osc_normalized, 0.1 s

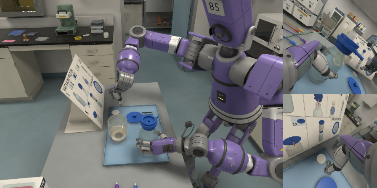R 452 -365 79, 0 0 -100, -3 -100 0, 30, tips 16 16 107, 16 78 108, 6 44 74, -10 40 66. L 465 -48 93, 1 -94 -34, -100 -1 0, 77, tips 15 0 124, 21 -92 125, 4 -93 125, -13 -94 122. Base. Camera 819 422 712, -47 -69 -56, -82 57 0

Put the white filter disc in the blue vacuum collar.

[-0.005, -0.006, -0.033, 0.000, 0.000, 0.000, 0.37, 0.000, 0.000, 0.000, 0.000, 0.000, 0.000, 0.000, 0.000, 0.000, 0.000, 0.000, 0.000, 0.000, 0.000, 0.000, 0.000, 0.000, 0.000, -0.30, 0.000, 0.000, 0.000, 0.000, 0.000, 0.000, 0.000, 0.000, 0.000, 0.000, 0.000, 0.000, 0.000, 0.000, 0.000]
